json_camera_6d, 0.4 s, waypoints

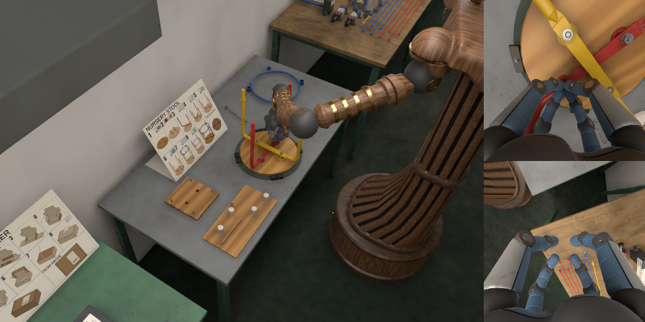R 647 -784 2269, -1 66 75, 13 -75 65, 40, tips 0 -30 179, 30 0 179, 0 30 179, -29 0 178. L 171 -117 2119, 0 66 75, -52 64 -56, 6, tips 0 13 179, 13 -1 179, 0 -13 179, -13 0 179. Base. Camera 1579, 1 -66 -75
{"right": {"position": [0.647, -0.784, 2.269], "rotation": [-0.992, -0.101, 0.080, 0.129, -0.745, 0.654], "gripper": 0.040, "thumb": [0.000, -0.030, 0.179], "index": [0.030, 0.000, 0.179], "middle": [0.000, 0.030, 0.179], "ring": [-0.029, 0.000, 0.178]}, "left": {"position": [0.171, -0.117, 2.119], "rotation": [0.855, 0.394, -0.337, -0.518, 0.644, -0.563], "gripper": 0.006, "thumb": [0.000, 0.013, 0.179], "index": [0.013, -0.001, 0.179], "middle": [0.000, -0.013, 0.179], "ring": [-0.013, 0.000, 0.179]}, "base": [0.000, 0.000, 0.000]}

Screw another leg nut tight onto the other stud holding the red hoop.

{"right": {"position": [0.647, -0.784, 2.269], "rotation": [-0.992, -0.101, 0.080, 0.129, -0.745, 0.654], "gripper": 0.040, "thumb": [0.000, -0.030, 0.179], "index": [0.030, 0.000, 0.179], "middle": [0.000, 0.030, 0.178], "ring": [-0.029, 0.000, 0.178]}, "left": {"position": [0.171, -0.114, 2.121], "rotation": [0.210, 0.736, -0.644, -0.978, 0.155, -0.142], "gripper": 0.000, "thumb": [0.000, 0.010, 0.179], "index": [0.008, 0.003, 0.177], "middle": [0.002, -0.010, 0.177], "ring": [-0.011, -0.001, 0.178]}, "base": [0.000, 0.000, 0.000]}
